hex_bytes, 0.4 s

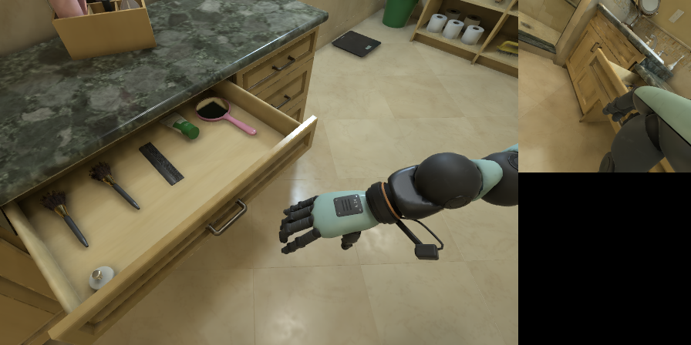R 111 494 214, -18 98 4, -98 -17 -5, 96, tips 15 -12 123, 26 105 124, 5 106 125, -16 106 122, -40 102 103. Camera 602, 1 79 61, 100 -1 0

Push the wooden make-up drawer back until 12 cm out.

65490A99A75F78EB3E000800800800800800800800800800800800800800800800
